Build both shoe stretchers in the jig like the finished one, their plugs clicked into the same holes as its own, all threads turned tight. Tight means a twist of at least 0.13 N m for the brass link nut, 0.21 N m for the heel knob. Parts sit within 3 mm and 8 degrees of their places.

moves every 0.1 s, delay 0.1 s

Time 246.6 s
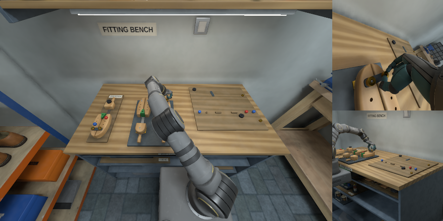C549 R501639393500600500580500560007t515524591i515551593m505537555e501578302 E500549

R501499500500436501500t500497500i500505500m500500501
R501500500500437501500i499505499m500500504
R500500501500438501500t500501500m500500505
R500499501500439500500t500501500m500500505
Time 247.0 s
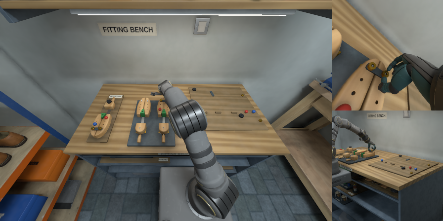C549 R501640393500600499513501599013t515521591i514556592m505536558e513563296 E500549

R500497502500440501500
R500497502500439502500i500499500
R499496503500438503500m500500501
R500497503500447503500
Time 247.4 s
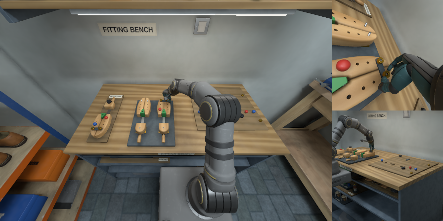C549 R500640393502600499441502580012t515522591i514557592m505536562e536562303 E500549

R501500502500462503500
R502503500500479502500
hold
hold
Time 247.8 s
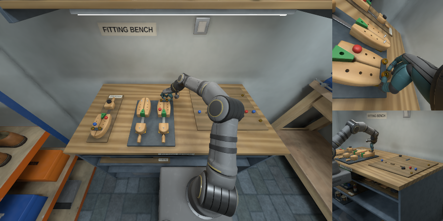C549 R500640394500600500412500547012t515522591i514556592m505536562e547572311 E500549

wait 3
R500500500
R499501500
hold
hold
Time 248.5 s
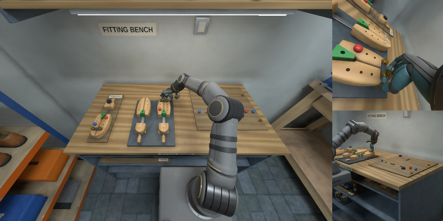C549 R500640394500600500411500546012t515522591i514556592m505536562e548573312 E500549

hold
R501499500t500504500i500496500
R501499500500501500500t500505500i501495500
Rt500503500i501495500
R501499500500502500500t500498500i501495500
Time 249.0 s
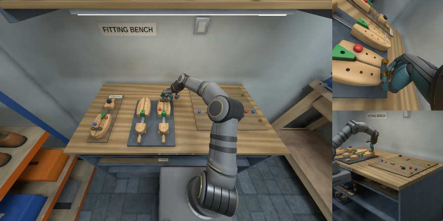C549 R500640394500600500412500547008t515524591i515553592m505536562e547573312 E500549

R500499500500503500500t500498499i501495500
R501499500500507500500t500502499i500498499
R501500500500523500500t500505498i500497497m500500498
R501501500499541499500t500503499i500499498m500500497
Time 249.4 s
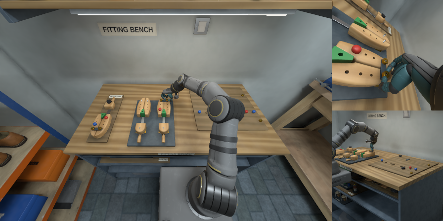C549 R500640394500600500415500552007t514523591i515550592m505536562e547572311 E500549

R501501499500552499500i500498499
R501500499500556500500m500500497
R502500499501556500500t501502499i501496499
R502499499500557500500i501495498m500500497
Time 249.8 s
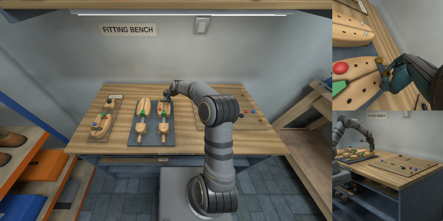C549 R500641393500600499463501593007t514525590i515551592m505537558e535562303 E500549

R502499499501557499500t500503499
R501498500501557499500i501494497m500500497
R501497500501557498500t500504498
R501497499501557498500i501494497m500500498
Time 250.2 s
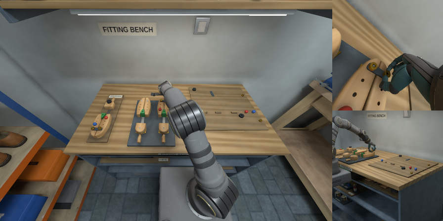C549 R501641393499600499532501595006t514525590i515550591m505537555e513564297 E500549

R500498499501557498500t501506498i501493497m500501498
R499499499501554499500
R499499498500537499500
hold
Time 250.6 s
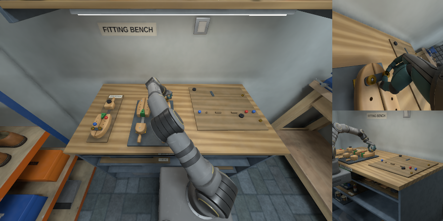C549 R501640393500600501585500552006t514525591i515550592m505537553e500577301 E500549

R500500499499505500500
hold
R500500499
Rt501505498i501495498
